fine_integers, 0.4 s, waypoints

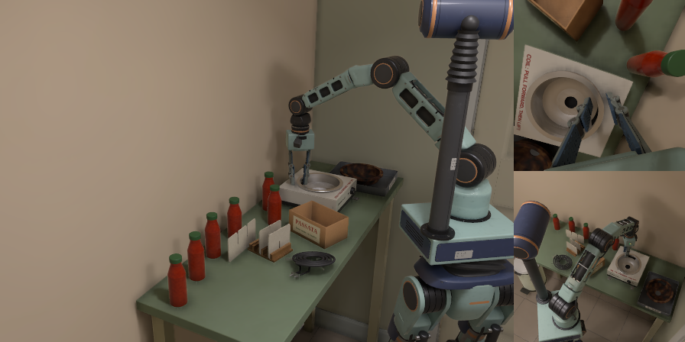R 473 398 96, 0 0 -100, 5 100 0, 34. Base. Camera -1225 791 851, 91 -13 -39, -14 -99 0
47267,39840,9591,-832,-31367,27,3389,0,0,0

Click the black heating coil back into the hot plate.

45266,40261,15133,1059,-30967,-26,6991,-14,-11,0
